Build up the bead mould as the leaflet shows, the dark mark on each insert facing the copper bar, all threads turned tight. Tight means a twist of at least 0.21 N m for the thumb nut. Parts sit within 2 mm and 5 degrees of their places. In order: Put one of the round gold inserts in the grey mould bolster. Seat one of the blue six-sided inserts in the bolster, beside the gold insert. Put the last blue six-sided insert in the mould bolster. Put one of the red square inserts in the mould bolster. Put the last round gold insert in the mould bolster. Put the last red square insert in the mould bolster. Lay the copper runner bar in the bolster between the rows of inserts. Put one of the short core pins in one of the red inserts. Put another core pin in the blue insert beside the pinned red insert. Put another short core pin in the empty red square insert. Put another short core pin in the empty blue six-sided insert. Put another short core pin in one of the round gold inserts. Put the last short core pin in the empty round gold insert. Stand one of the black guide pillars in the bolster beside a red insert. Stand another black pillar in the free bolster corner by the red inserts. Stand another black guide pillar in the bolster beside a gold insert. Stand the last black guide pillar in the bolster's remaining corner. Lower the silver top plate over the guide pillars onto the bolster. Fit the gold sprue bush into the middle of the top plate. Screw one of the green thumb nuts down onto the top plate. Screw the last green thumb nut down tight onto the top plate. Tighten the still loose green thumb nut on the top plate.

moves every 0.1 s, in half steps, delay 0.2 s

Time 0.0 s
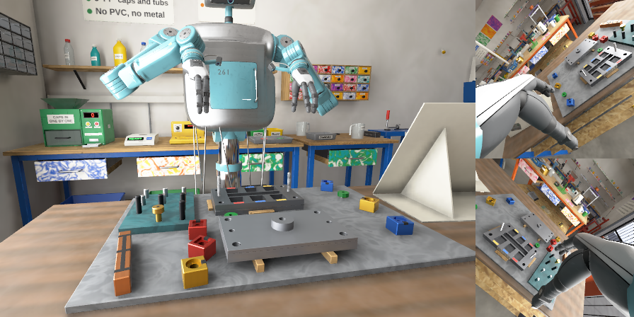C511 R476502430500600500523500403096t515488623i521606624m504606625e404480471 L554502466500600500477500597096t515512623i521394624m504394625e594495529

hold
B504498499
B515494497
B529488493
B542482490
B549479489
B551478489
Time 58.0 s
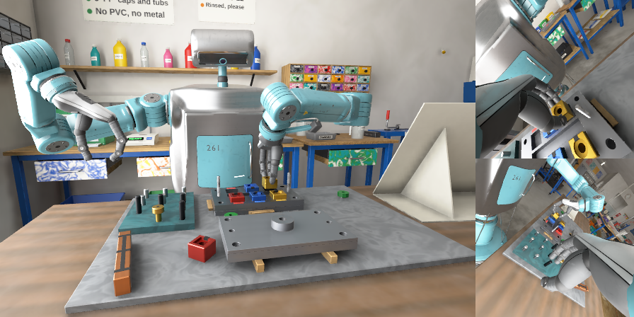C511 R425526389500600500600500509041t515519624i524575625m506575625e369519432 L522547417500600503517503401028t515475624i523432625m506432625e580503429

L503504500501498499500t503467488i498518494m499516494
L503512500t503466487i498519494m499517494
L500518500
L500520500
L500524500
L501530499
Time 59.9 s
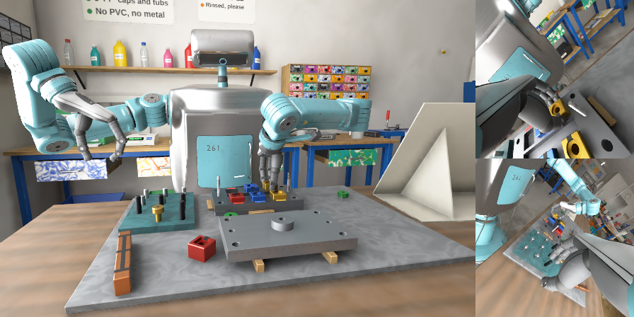C511 R425526390500600500600500509041t515519624i524575625m506575625e369519432 L523552417500600504518503402031t514477624i525432626m506431625e580506430

L500472497t500502500i500498500m500498500e500478500
L501464493494500500500t501505500i499494500m500494500
L501466487490500499500t501504500i499494499
L503482477480500497500t501502500i499496500m500497500
L503498469473500496500i500499500
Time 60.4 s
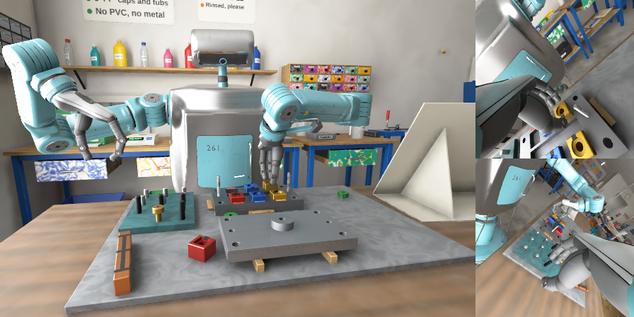C511 R425526390500600500600500509041t515519624i524575625m506575625e369519432 L523546415501600500518499402041t514481624i524426625m506425625e581501430

L504506476480500497500i500501500m500501500
L503510489
L500520497497500500500
L500528500
L500532500
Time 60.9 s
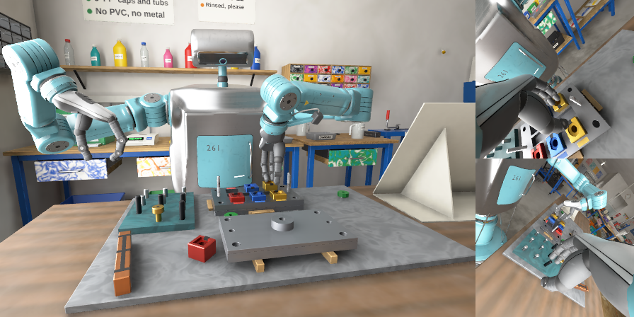C511 R425526390500600500600500509041t515519624i524575625m506575625e369519432 L524546410502599487518486402041t515481624i524426625m506425625e581500430

L500538497m500498501
L500534494i500495502m500496502
Lm500494502
Li500493503m500493502
Li500492503m500492502
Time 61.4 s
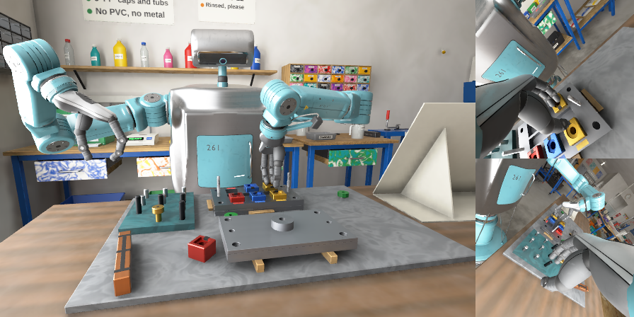C511 R425526390500600500600500509041t515519624i524575625m506575625e369519432 L524548411502599487517487402037t515481624i524429624m506429624e581502430

Lm500492503
Li500491502m500493502
hold
Li501491502m501494502
hold
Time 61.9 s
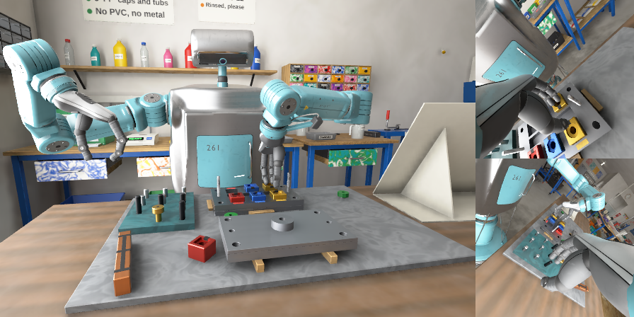C511 R425526390500600500600500509041t515519624i524575625m506575625e369519432 L524548411502599488517488402040t515481624i524427625m506425625e581502430

L500520497t501501500i501489501m501492502
L500508497i500488501e501494501
L500496497i500488501m500492502
L500484500t500501500
L497480497497494500500i500497500
L494482489499486501500i500506499m500504499
L486490475501472504500i500508499m500506498
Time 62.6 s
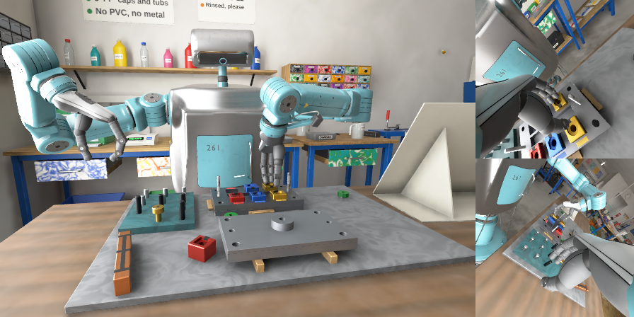C511 R425526390500600500600500509041t515519624i524575625m506575625e369519432 L523546410503599486518486403051t515482624i524415627m507417627e581499430

L476494459501456507500
L467500445500442508500e493502496
L464500439501434510500e493500496
L463500435501430510500e490502496
L463500435501430510500e490504496
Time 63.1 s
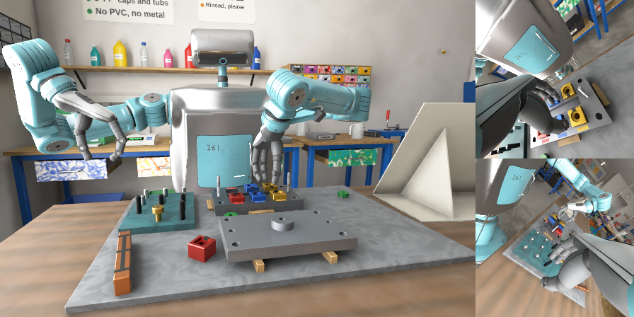C511 R425526390500600500600500509041t515519624i524575625m506575625e369519431 L518544401502599488552489416045t515483624i524423626m507423625e579499429

L462500436500430508500e490504496
L463502435500430508500e493502496
L463500435500430508500e492498494
L462500436503428508500e489496494
L462500436501428507500e484492493
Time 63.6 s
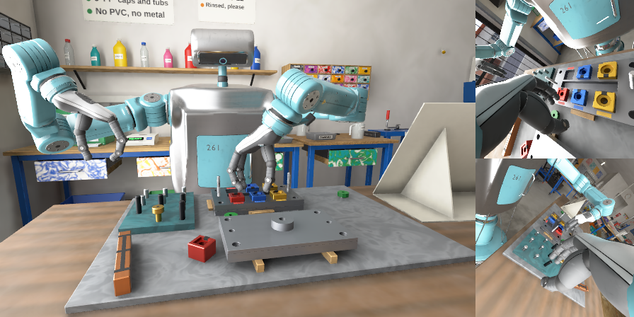C511 R425526389500600500600500509041t515519624i524575625m506575625e369519432 L508544384501600491593495464045t515483624i524423626m507423625e576500427

L463500435501430507500e480488494
L463500435501430507500
L460500435501428507500
L460502435501428504500
L462500436501430504500
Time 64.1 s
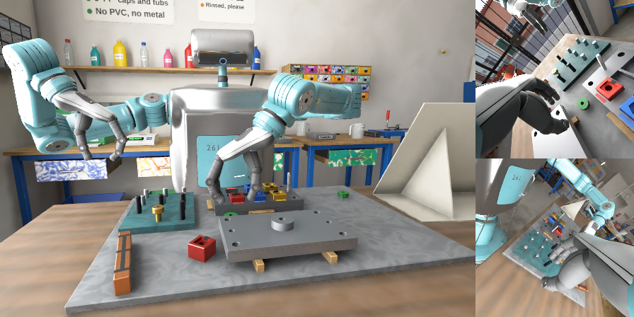C511 R425526390500600500600500509041t515519624i524575625m506575625e369519432 L498544367500600495596501527045t515483624i524423626m507423625e569496425

L463500438501430504500e434466487
L464500439501432504500
L469506446501442501500
L477520460501458501500e443514494
L486536477500474500500e466530494
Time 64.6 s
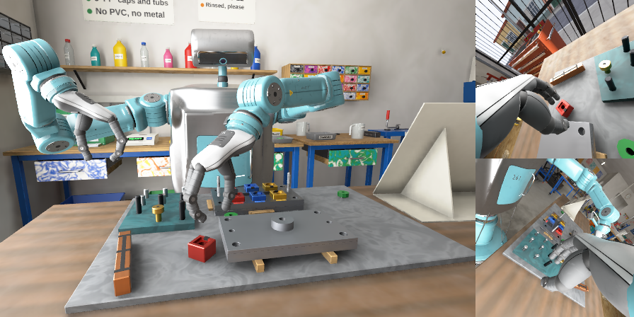C511 R425526390500600500600500509041t515519624i524575625m506575625e369519432 L488544351499600497562503578045t515483624i524423626m507423625e552491423

L496550490e486538494
L497546497e497538497
L500530500e500526497
L500514500e501516499
hold
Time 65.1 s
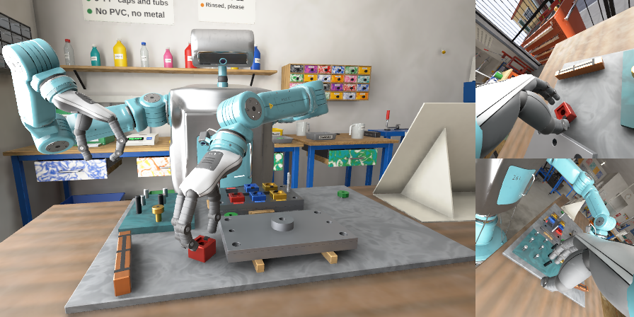C511 R425526390500600500600500509041t515519624i524575625m506575625e369519432 L485554347499600498549502587045t515483624i524423626m507423625e547499422

L500502500
hold
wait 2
L501502501500498500500t500496500i500506500m500505500
L501502501500496500500
Li500506500m500505500e503512500
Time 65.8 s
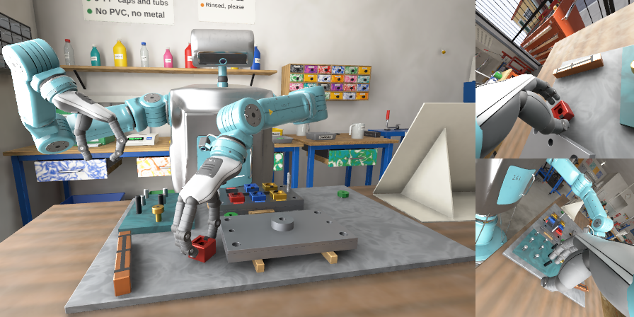C511 R425526389500600500600500509041t515519624i524575625m506575625e369519432 L485554347499600498549503587045t515483624i524423626m507423625e547500422

L500502500t500497500i500506500m500505500
Lt500497500i500506500m500505500
Lt500496500i500506500m500505500e499510499
Lt500501500i500500499m500505500
Lt500496499i499503499m500502499
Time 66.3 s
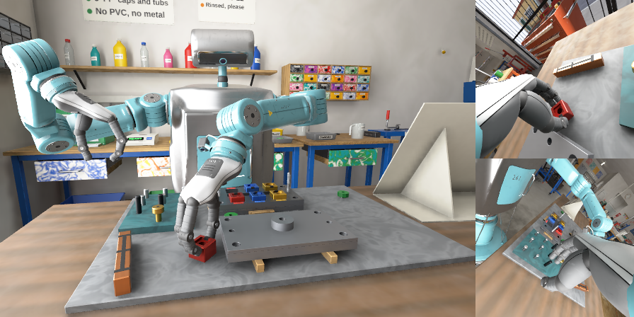C511 R425526389500600500600500509041t515519624i524575625m506575625e369519432 L485555347499600498548503588032t515479624i524432626m507431625e548502422

L500498500t501486497i499507498m499505498
L500494500t502477494i498512497m499508496
L501478501500502500500t502475493m499509496
L501458504500506500500i498513496m500510496
L501432516500518500500t502477494
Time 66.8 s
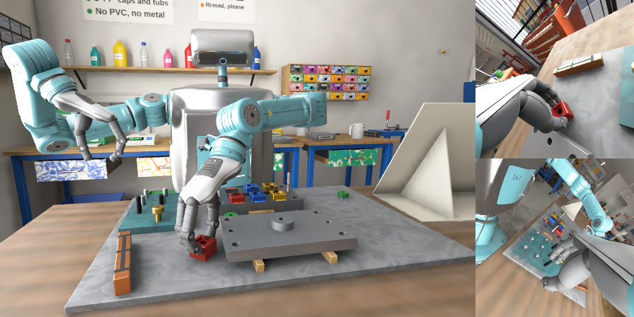C511 R425526389500600500600500509041t515519624i524575625m506575625e369519432 L485554347499600498548502588029t515477624i524434625m506433625e548502422

L503414528500530500500
L507410544500548500500
L510420558501562499500
L511446562501568499500
L511474565501570499500e530502504
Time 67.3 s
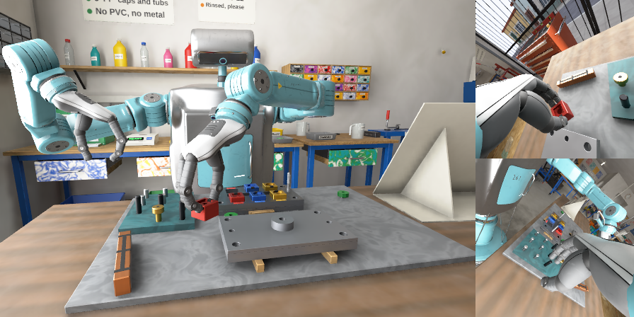C511 R425526390500600500600500509041t515519624i524575625m506575625e369519432 L486535354499600498570502571028t515477624i523434625m507433625e556495423

L510494566503572500500e521510501
L510498566503572500500
L510502566501572499500
L511502565501572499500
L511502565503572500500
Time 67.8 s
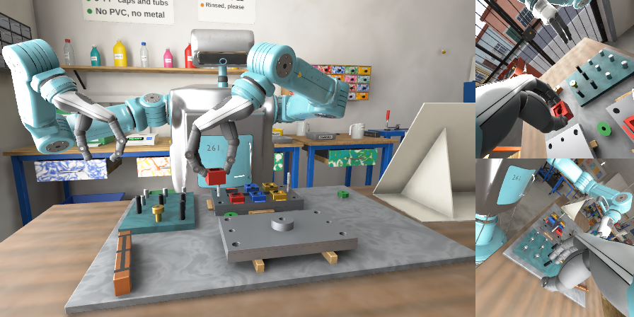C511 R425526389500600500600500509041t515519624i524575625m506575625e369519432 L489529371499600499599502516028t515477624i523434625m507433625e562498423

L509502565504572499500
L509502565501572499500e483504497
L510502566501572499500e483500497
L510502566503572500500e483502497
L510504566503572500500e482504496
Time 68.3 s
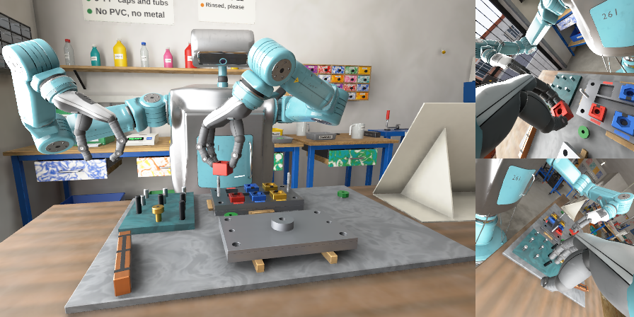C511 R425526389500600500600500509041t515519624i524575625m506575625e369519432 L493529388499600500588501453028t515477624i523434625m507433625e559500423

L509510565503572500500e487492499
L509518565501570499500e492478500
L510540561501564499500e497490500
L510562552503556500500e494518497
L506568537503540500500e496534499
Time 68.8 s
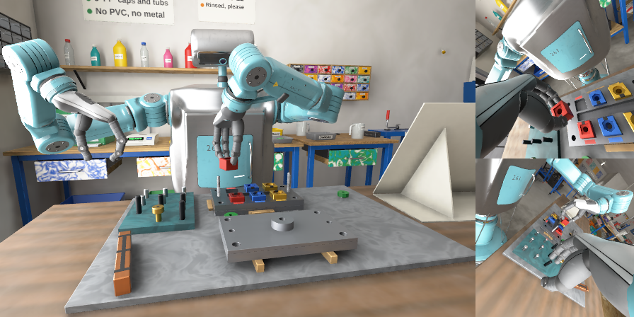C511 R425526390500600500600500509041t515519624i524575625m506575625e369519432 L495532405499600501542501409028t515477624i523434625m507433625e557498422

L503558523501524501500e499532499
L501540510500510500500
L501522501
hold
hold
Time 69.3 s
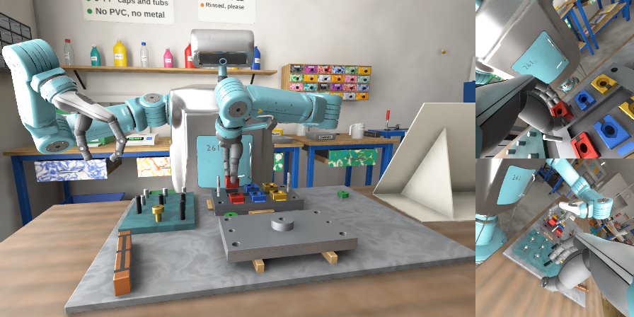C511 R425526389500600500600500509041t515519624i524575625m506575625e369519432 L497546412499600502517502402028t515477624i523434625m507433625e557504422

hold
L500500500
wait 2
L500504503501500499500t503468489i498516495m499514495
L500508506501498496500t503466488i498517495
L500514503501498496500t503465487i498519494m499516494
L501518501
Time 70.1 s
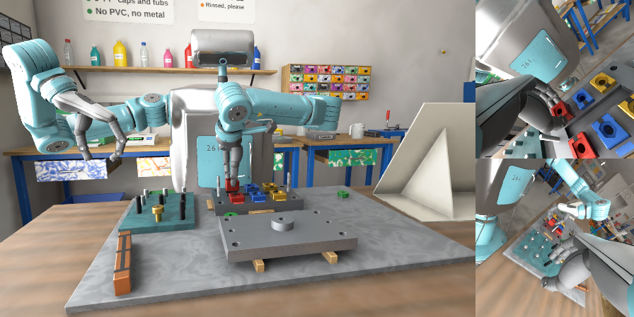C511 R425526389500600500600500509041t515519624i524575625m506575625e369519432 L497547413501600503518503402028t515476624i524434625m506433625e557505422

L500522500
L500526500
L500530500
L500534500
L500534500
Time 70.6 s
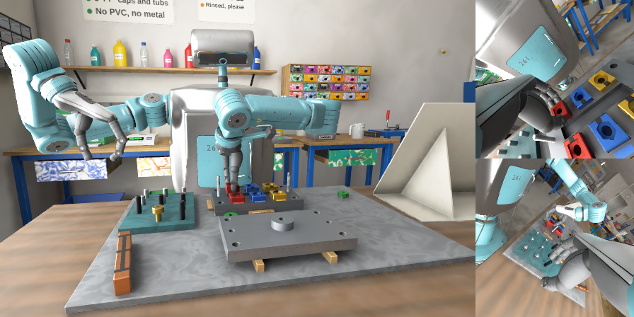C511 R425526390500600500600500509041t515519624i524575625m506575625e369519432 L497551413501600503518503402028t515476624i524434625m507433625e557507422

L500532500
hold
hold
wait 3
R501498496500504500500t500504500i500495500m500495500 L501514499t502482496i498509498m500508498
R503496492500512500500 L501502499t500499500i500501500m500501500
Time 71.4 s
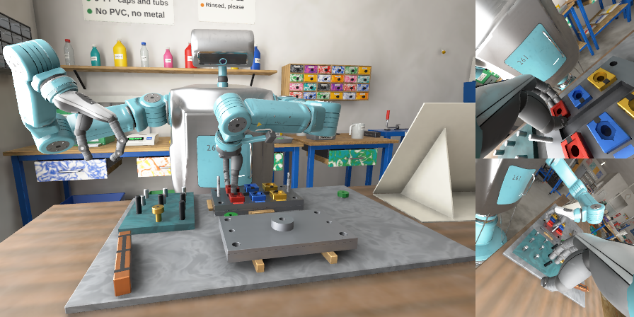C511 R425526390500600500600500509041t515519624i524575625m506575625e369519432 L497552413501600504519503402028t515477624i524435625m506434624e556508422

R508494483500526500500t500503500i500499500m500499500 L501500499t500501500i500499500m500499500
R515494476500540500500t501513497i499495499m500494498 L500498500t500502500i500499500m500499500
R521498467500554500500t500502500i500499500m500498500 L501484499t500502500i500498500m500498500e500484500
R524500462500564500500t501510498i499494499m500494499 L503462500500498500500t500502500i500498500m500498500e503472500
R525500460499568501500t499494501i500501500m500502501 L514436500500492500500t500504500i500492500m500494500e516462501
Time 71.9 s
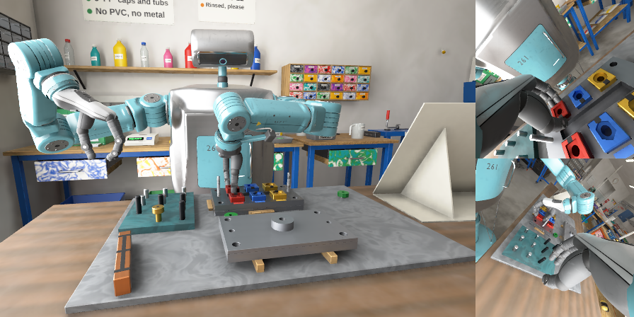C511 R428525385500600500598500481025t516529623i523569625m506568624e369518432 L497551413501600503518503402033t515480624i524432626m507432625e556507422

R527500459497568500500 L530418501500482500500t500502500i500494500e538458507
R528500458497568500500i501503501 L559410503499464499500e575458518
R527500459499570499500t500497501 L588414505499448499500t501499500e613460536
R528500460499570499500 L609436507499438499500e632472555
R528500460499568499500 L616462508500434500500e633486570
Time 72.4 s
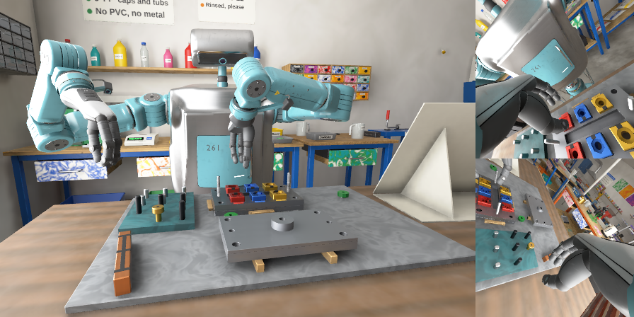C511 R434525374499600500568500427032t515523624i524570625m506570625e372517428 L509530413502600502542501409042t515482624i524426626m507426625e572496426

R527500459499568501500 L617482507500432500500e627498585
R525500460499568501500 L617496507500430500500i499500500e619504599
R527500459497570500500 L619500505499430499500
R527500459499570499500e555476456 L619500508499432499500
R525502460499568499500e552456459 L619500508499432499500
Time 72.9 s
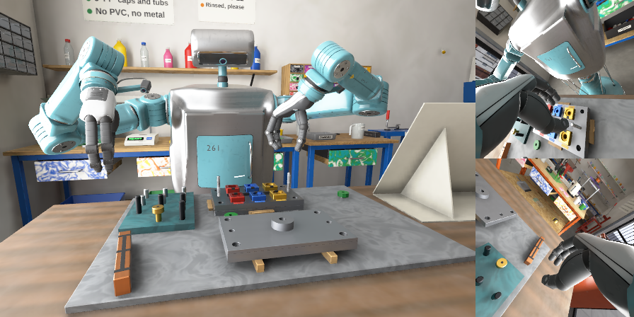C511 R441525363499600499513500401032t515523625i524571626m506570625e384517416 L539525415500600502587500451041t515482624i524426626m507426625e604495449

R525500460499568501500e554444463 L617502507499432499500
R525502460499568501500e561442464 L615502507500434500500
R527506459497570500500e569444467 L607502505499438501500
R525526458497570500500e573456472 L585504505499450499500
R527548459497568500500e576468477 L558504504499466499500
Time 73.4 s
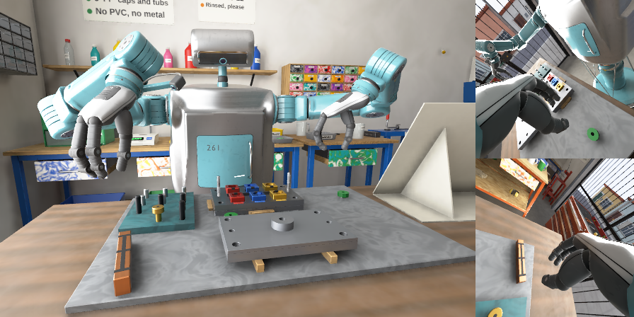C511 R448526352498600500452499412032t515523625i524571626m506570625e400503406 L570525416499600500600501510041t515482624i523426626m507426625e620498477

R525566460497566500500e582480480 L530504501500482500500
R524574462497564500500e589490484 L511504500
R520578466497556500500e583500490
R514576475497542500500e571514494
R508568486497524500500
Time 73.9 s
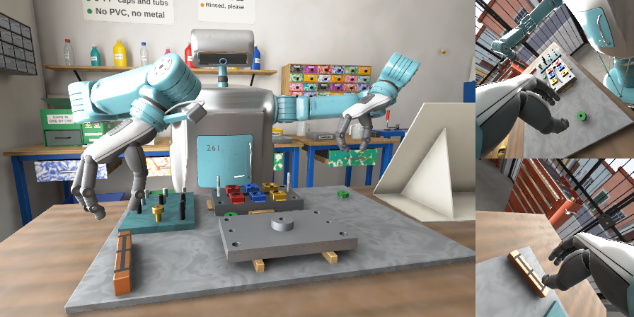C511 R454542342497600500412497453032t515523625i524571626m506570625e422498401 L578526417500600500597500526041t515482624i523426626m507426625e621498484

R504556493499512499500
R500538497
R501520499
hold
hold
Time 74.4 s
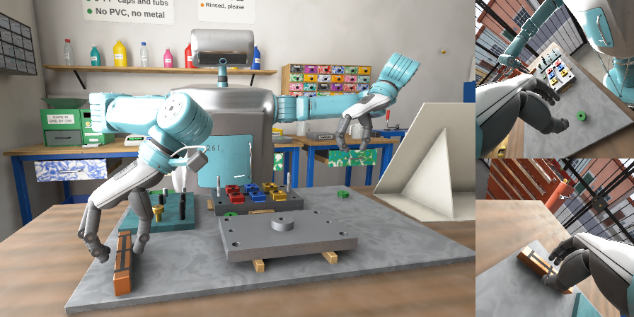C511 R455555340497600499407497465032t515523625i524571626m506570625e428504401 L578526417500600500597500526041t515482624i523426626m507426625e621498484

hold
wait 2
R501500504
R503500508500498500500
hold
hold
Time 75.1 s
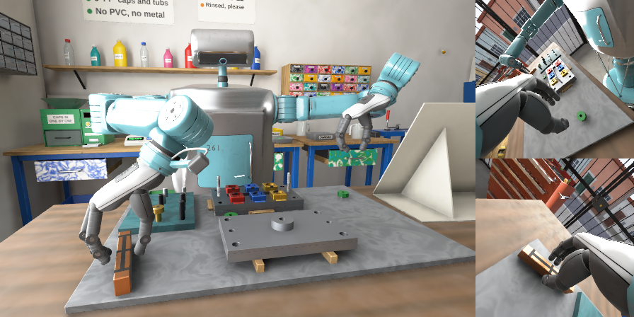C511 R456555341497600499407497464032t515523625i524571626m506570625e428504401 L578526417500600500597500526041t515482624i523426626m507426625e621498484

hold
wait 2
R503500500500502500500t500506500i500494500m500495500
hold
Rt500506500i500494500m500495500
Rt500505500i500494500m500495500
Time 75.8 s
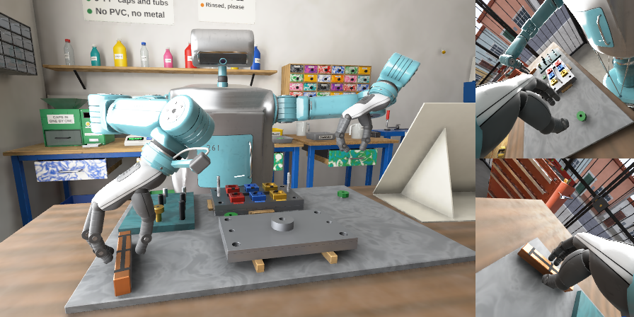C511 R456555341497600499407497464025t515527625i524566626m506567625e428504401 L578526417500600500597500526041t515482624i523426626m507426625e621498484

Rt500505500i500499500m500495500
Rt500505500m500500499
Rt500501499i499497499m500499499
Rt501511497i499491498m500494498
R500498500t502520492i498486496m499488496
R501492501500498500500t503527489i497483494m499485494
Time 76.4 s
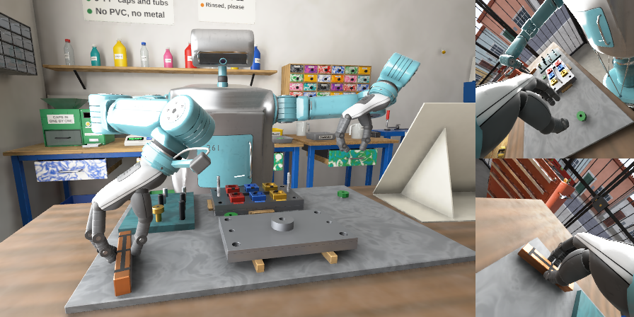C511 R456555341497600499407497464017t515532624i524564626m507564625e428504401 L578526417500600500597500526041t515482624i523426626m507426625e621498484

R507476507500496500500
R516452516499490501500t503527489e490464501
R533424538500476500500e479430504
R552404564500462500500e477398511
R568398585500452500500e483378523
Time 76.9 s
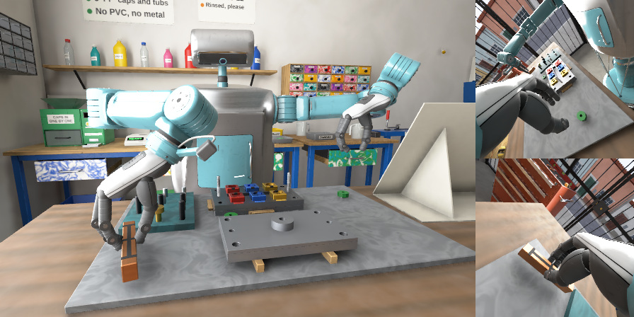C511 R460547345497600498410497456014t515533624i523562626m506562625e426497401 L578526417500600500597500526041t515482624i523426626m507426625e621499484

R578404597501444499500e494372534 Le500502500
R581428603503440500500e500406531
R581450603503440500500e504440524 L500500500
R582476602503440500500e511468514
R584488600501440499500e518478510
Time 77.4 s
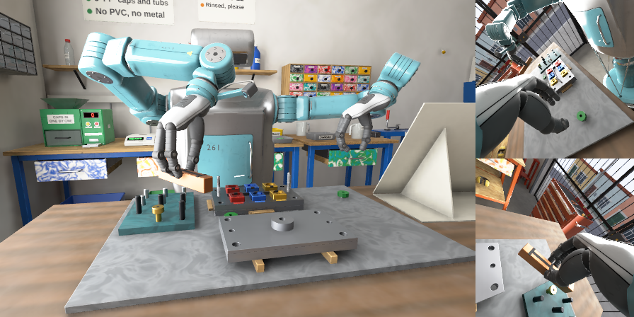C511 R479527369498600498442497419014t515533624i523562626m506562625e424472407 L578526417500600500597500526041t515482624i523426626m507426625e621499484

R584494603500438500500e528488506
R584498603500440500500e537490506
R581518597501442499500e541502501
R577538590501446499500e544522493
R560558573500456500500
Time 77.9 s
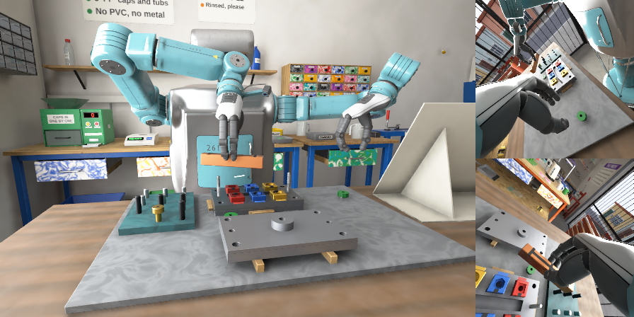C511 R501527395499600497492497400014t515533624i523562626m506562625e432469409 L578526417500600500597500526041t515482624i523426626m507426625e621499484

R543570551500470500500
R521570527501484499500
R507560510t502527489
R501538501
R500518500
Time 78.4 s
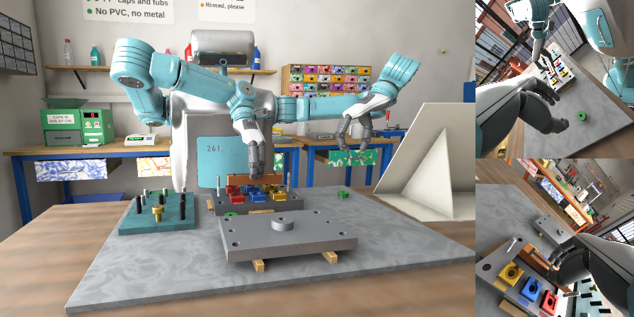C511 R511545406500600497517497401014t515533624i523562626m506562625e441478406 L578526417500600500597500526041t515482624i523426626m507426625e621499484

hold
hold
R500496500
hold
hold
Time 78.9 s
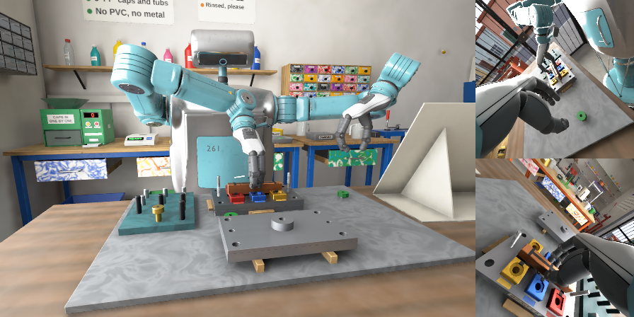C511 R511547406500600497516497401014t515533624i523562625m506562625e441480405 L578526417500600500597500526041t515482624i523426626m507426625e621499484

R499498501501498499500
R497498503501496496500
R497500503501498496500
R499502501
R500504500
R500504500
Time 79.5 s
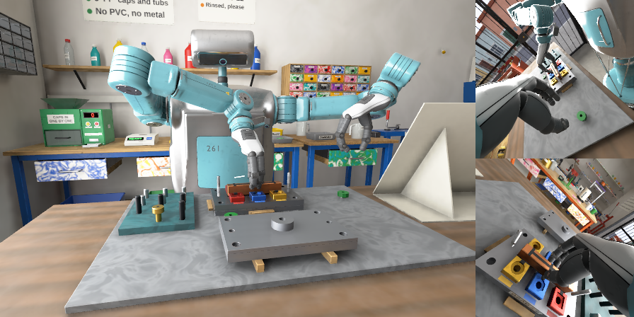C511 R511548407502600498518498402014t515533624i523562625m506562625e440481405 L578526417500600500597500526041t515482624i523426626m507426625e621499484

R500504500
hold
R500504500
hold
hold
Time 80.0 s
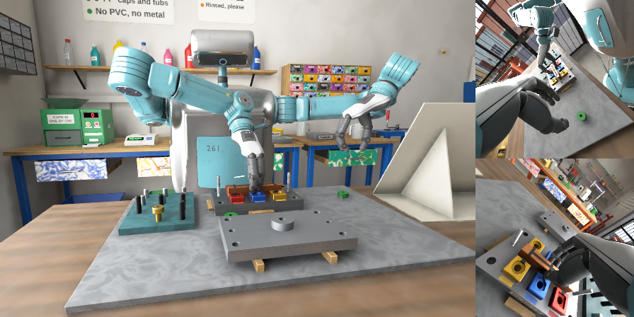C511 R511549407503600498518498402014t515533624i523562626m506562625e440482405 L578526417500600500597500526041t515482624i523426626m507426625e621499484

hold
R500504500500498500500t501514496i499492498m500493498
Rt501500500i500499500m500499500
Rt500499500i500501500m500501500
R499500501t500498500i500501499m500501499
R499486501500502500500t500497500i500502499m500502499e500482506
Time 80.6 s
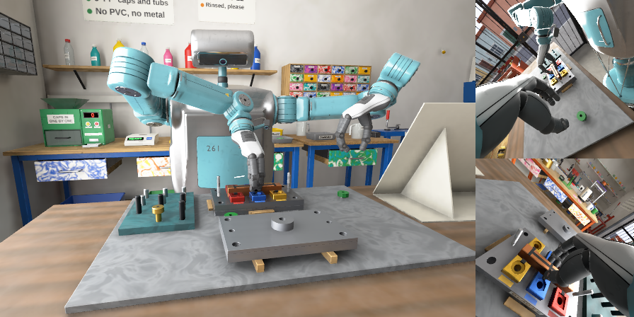C511 R511549406503600499519498402016t515532624i523563626m506563626e440482404 L578526417500600500597500526041t515482624i523426626m507426625e621499484

R497466500t500496500i500504500m500503500e494470508
R487444499500508500500t500495500i500504500m500504500e484466510
R467438496501516501500
R438456492501532501500
R409480486501546501500
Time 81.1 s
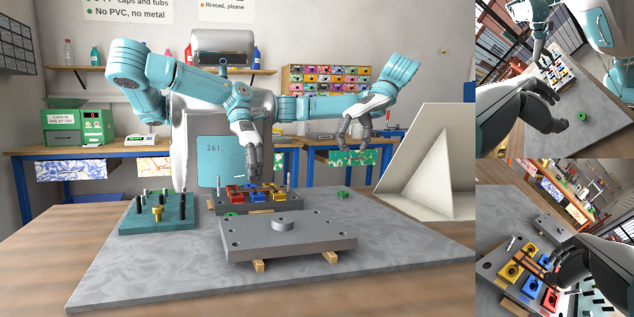C511 R508539406503600499512498401025t515527624i523567625m506567625e436475406 L578526417500600500597500526041t515482624i523426626m507426625e621499484

R391494482501558501500e441486503
R381500480503562503500e438470514
R383506482501562504500e441470517
R390516483501558504500e446470520
R415540486500544503500e463490509
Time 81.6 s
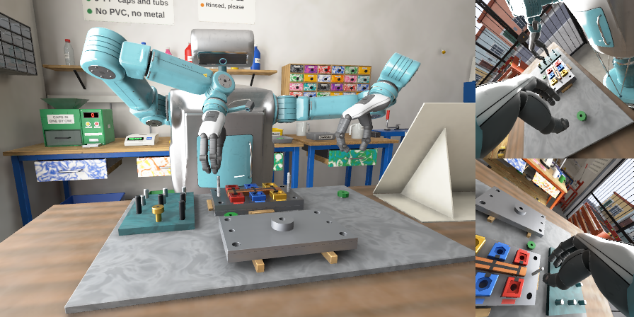C511 R480537402501600499464500407026t515527624i523568625m506568625e421470409 L578526417500600500597500526041t515482624i523426626m507426625e621499484

R443560492501530501500
R472566497501516501500
R490556499
R499538499
R500520500
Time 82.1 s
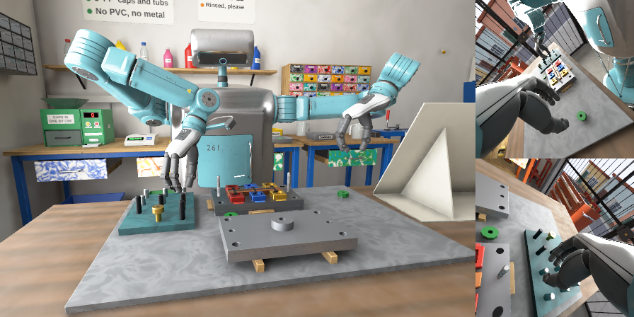C511 R467550401500600500442500418026t515527624i523568625m506568625e417473408 L578526417500600500597500526041t515482624i523426626m507426625e621499484

R500508500
hold
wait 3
R500498503t500505500i500496500m500496500
hold
Rt500505500i500496500m500496500
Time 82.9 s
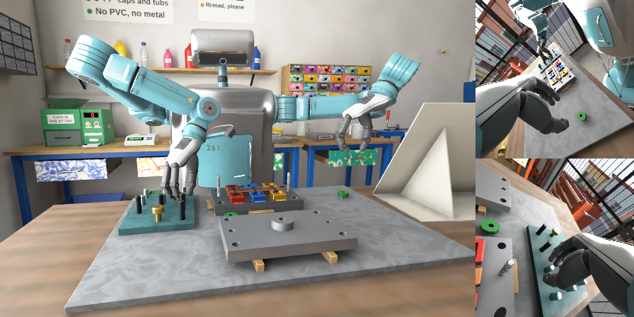C511 R467553401500600500443500418026t515527624i523568625m506568625e417475407 L578526417500600500597500526041t515482624i523426626m507426625e621499484

Rt500504500i500496500m500496500
Rt500504500i500496500m500496500
Rt500504500i500496500m500496500
Rt500504500i500495500m500496500
Rt500504500i500496500m500496500
